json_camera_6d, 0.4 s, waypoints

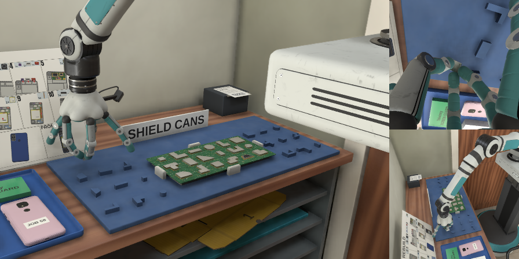R -254 51 999, -5 93 36, -11 35 -93, 12, tips 0 -13 146, 99 -32 140, 8 11 146, -9 11 146, -100 -32 139. Base. Camera 474, 5 -93 -36
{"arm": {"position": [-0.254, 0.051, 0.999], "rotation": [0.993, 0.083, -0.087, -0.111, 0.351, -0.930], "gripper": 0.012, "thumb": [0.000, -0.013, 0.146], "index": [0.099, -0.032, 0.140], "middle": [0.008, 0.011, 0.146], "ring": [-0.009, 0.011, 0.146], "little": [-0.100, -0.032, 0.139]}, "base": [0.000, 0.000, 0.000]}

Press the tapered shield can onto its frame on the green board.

{"arm": {"position": [-0.189, 0.043, 1.010], "rotation": [0.670, 0.295, -0.681, -0.741, 0.208, -0.638], "gripper": 0.000, "thumb": [0.000, -0.008, 0.144], "index": [0.092, -0.030, 0.144], "middle": [0.006, 0.007, 0.143], "ring": [-0.006, 0.007, 0.143], "little": [-0.092, -0.030, 0.144]}, "base": [0.000, 0.000, 0.000]}
